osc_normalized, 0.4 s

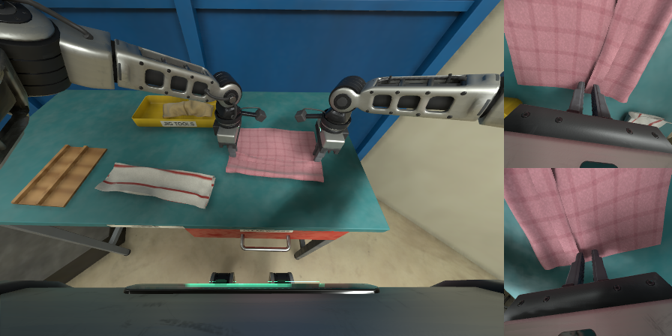R 454 -210 879, 0 0 -100, 100 -10 0, 15. L 475 60 878, 0 0 -100, -99 11 0, 15. Base. Head 0 55. Camera 112 0 1297, 57 0 -82, 0 -100 0

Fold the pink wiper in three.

[-0.198, 0.026, 0.043, -0.001, -0.057, -0.001, 0.73, -0.109, 0.008, 0.046, 0.000, -0.056, 0.001, 0.76, 0.000, 0.000, 0.000, 0.000, 0.000]
